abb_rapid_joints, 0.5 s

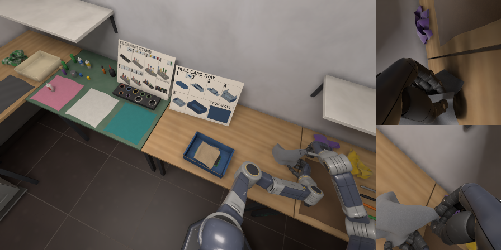R joints 26 68 -57 91 28 -95 39, 598 -147 199, 9 -13 -99, 100 -2 9, 0, tips 15 44 123, 21 57 126, 4 55 125, -12 50 122, -27 53 110. L joints -20 69 -87 57 12 -75 29, 574 -142 59, 52 53 -67, -70 71 1, 6, tips 15 -37 124, 21 -58 125, 4 -58 125, -12 -56 122, -28 -59 109. Torso joints 500. Base. Camera 61 334 1004, 48 15 -86, 37 -93 5
T_ROB_R: MoveAbsJ [25.6,67.7,-57.0,90.9,27.7,-95.2,38.6], vmax, fine, tool0;
T_ROB_R: g_MoveTo 0.0;
T_ROB_R: Set_thumb [15.4,43.7,122.9];
T_ROB_R: Set_index [21.3,57.0,125.9];
T_ROB_R: Set_middle [3.6,54.5,124.9];
T_ROB_R: Set_ring [-12.3,50.5,121.8];
T_ROB_R: Set_little [-27.3,52.5,109.5];
T_ROB_L: MoveAbsJ [-20.1,69.1,-87.4,57.3,12.4,-75.1,29.4], vmax, fine, tool0;
T_ROB_L: g_MoveTo 6.2;
T_ROB_L: Set_thumb [15.3,-37.3,123.7];
T_ROB_L: Set_index [20.9,-58.5,124.9];
T_ROB_L: Set_middle [4.4,-58.4,125.1];
T_ROB_L: Set_ring [-12.5,-56.0,121.6];
T_ROB_L: Set_little [-27.5,-58.7,109.4];
Set_torso [499.7];
Set_base [0.0,0.0,0.0];

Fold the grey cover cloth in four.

T_ROB_R: Set_thumb [16.3,48.6,121.2];
T_ROB_R: Set_index [20.9,50.5,123.2];
T_ROB_R: Set_middle [3.9,53.1,124.0];
T_ROB_R: Set_ring [-12.3,50.4,121.8];
T_ROB_R: Set_little [-27.3,52.4,109.5];
T_ROB_L: MoveAbsJ [-19.9,69.1,-87.3,57.7,12.4,-75.3,29.3], vmax, fine, tool0;
T_ROB_L: g_MoveTo 0.0;
T_ROB_L: Set_thumb [15.4,-44.9,121.2];
T_ROB_L: Set_index [20.9,-53.2,123.6];
T_ROB_L: Set_middle [4.4,-55.8,123.8];
T_ROB_L: Set_ring [-12.5,-52.6,121.5];
T_ROB_L: Set_little [-27.7,-54.2,109.5];
Set_base [0.0,0.2,0.0];
